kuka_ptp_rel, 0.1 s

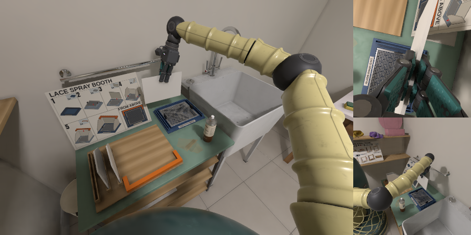R joints 103 16 91 75 -61 -89 -61, 794 123 262, -18 28 -94, 85 52 -1, 4. Torso joints 525. Base. Camera 133 5 599, 73 5 -68, 7 -100 0

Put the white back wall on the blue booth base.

PTP_REL {A1 -0.81, A2 -1.05, A3 -0.58, A4 -4.26, A5 0.15, A6 -0.75, A7 -4.28}
GRIP(0.0)
